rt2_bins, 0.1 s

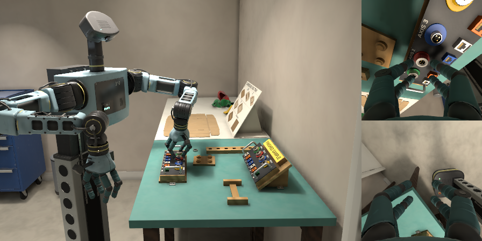R 364 -390 111, 0 0 -100, -99 11 0, 38, tips 18 -27 131, 19 27 131, -19 26 131, -19 -26 131. L 361 125 62, -24 21 -95, -66 -75 0, 30, tips 19 23 131, 19 -23 131, -19 -22 131, -19 23 131. Base. Camera 951 -1045 561, -42 87 -26, 90 43 -3

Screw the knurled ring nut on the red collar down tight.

0 128 128 128 128 128 128 169 128 128 128 128 128 128 128 128 128 128 128 128 128 125 128 128 128 171 187 128 128 128 128 128 128 128 128 128 128 128 128 128 128 128
